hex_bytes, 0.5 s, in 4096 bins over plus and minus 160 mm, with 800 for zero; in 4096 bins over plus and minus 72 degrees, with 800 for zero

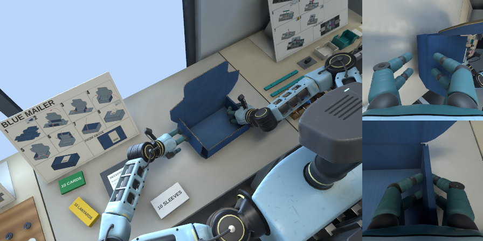R 167 944 618, -38 68 63, 84 -3 54, 4, tips 19 -5 128, 19 15 130, -19 15 128, -19 -6 125. L -64 875 443, 48 70 53, 59 -70 39, 39, tips 18 28 131, 19 -27 131, -19 -28 131, -19 27 131. Base. Camera 1752, -5 85 52, 100 6 0

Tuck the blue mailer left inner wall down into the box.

8017FC800800800800FFF8008008008008008008008008008008008007E7963A6AA1292A8ACA6380080080080080080080080080080081B807800800800
